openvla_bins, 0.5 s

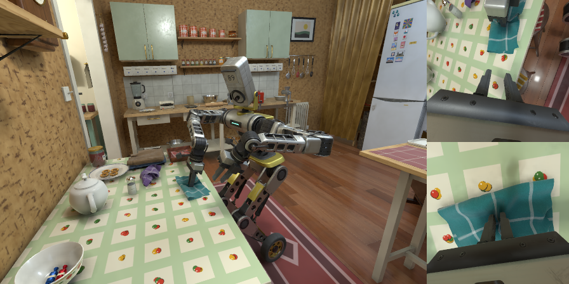R -111 205 1005, -22 95 20, -38 -27 88, 12. L 23 148 827, -55 72 43, 82 34 47, 29. Base. Camera 1268, -4 -95 -31

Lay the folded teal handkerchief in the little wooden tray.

128 128 128 127 128 128 0 128 128 128 128 128 128 67 128 128 128
